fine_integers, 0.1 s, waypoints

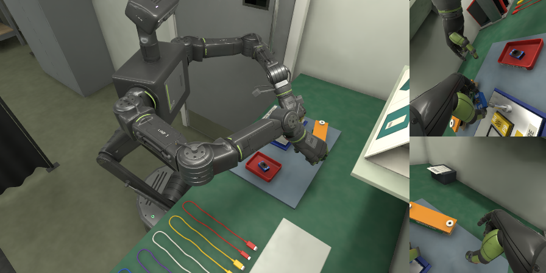R 626 -87 115, 4 31 -95, 99 -16 -1, 45, tips 15 5 124, 15 88 126, 6 44 74, -10 40 66, -22 39 59. L 551 52 88, 18 6 -98, -63 77 -6, 22, tips 14 -20 125, 15 -70 125, 6 -45 63, -10 -42 56, -22 -42 51. Base. Camera 490 -731 804, -25 65 -72, 95 32 -4
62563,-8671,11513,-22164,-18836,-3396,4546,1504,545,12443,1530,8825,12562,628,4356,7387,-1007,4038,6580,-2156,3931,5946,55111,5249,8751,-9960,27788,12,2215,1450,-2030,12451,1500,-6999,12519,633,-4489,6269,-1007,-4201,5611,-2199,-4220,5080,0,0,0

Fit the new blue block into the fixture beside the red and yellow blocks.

63625,-6295,10681,-22115,-18813,-3539,4541,1494,515,12441,1533,8845,12561,629,4311,7349,-1016,4040,6399,-2133,3932,5959,54355,7444,8790,-12310,27026,79,727,1529,-3506,12193,1710,-5576,12195,632,-4439,6333,-964,-4084,5746,-2147,-4180,5100,33,3,5
